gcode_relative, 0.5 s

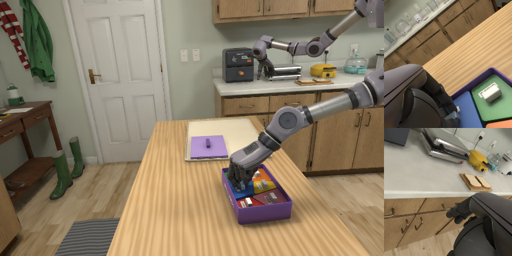R 585 -423 179, 5 -2 -100, -32 -95 0, 96, tips 15 -12 123, 26 105 124, 5 106 125, -16 106 122, -40 102 103. L 391 682 62, 7 4 -100, -83 -55 -8, 6, tips 15 -34 124, 21 -56 126, 5 -56 125, -12 -43 56, -28 -40 51. Base. Camera 209 1276 475, 46 -81 -36, -88 -47 -6

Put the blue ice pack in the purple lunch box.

T2 G91 G1 X0.0 Y0.2 Z-6.6 A0.0 B0.0 C0.0 S0.0
T2 M100 (thumb) -3.0 17.8 8.9
T2 M100 (index) 1.0 -10.7 5.0
T2 M100 (middle) 0.0 -8.5 5.4
